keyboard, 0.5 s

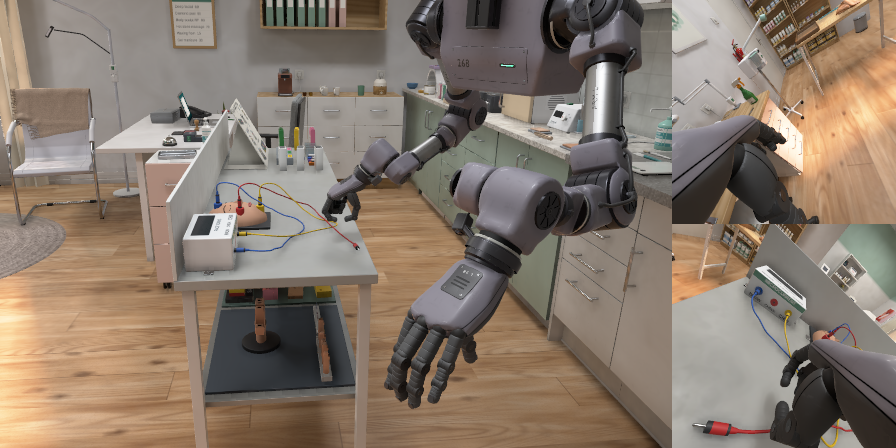R 18 495 1450, -2 100 5, -100 -2 6, 8, tips 16 30 108, 22 63 109, 5 43 74, -11 40 66, -27 37 60. L 122 374 555, 0 100 0, 84 0 55, 96, tips 15 12 123, 26 -105 124, 5 -106 125, -16 -106 122, -40 -102 103. Base. Camera 559, 0 33 94, 100 -1 0

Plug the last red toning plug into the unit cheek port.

R> d30 f30 s12 k13 l3
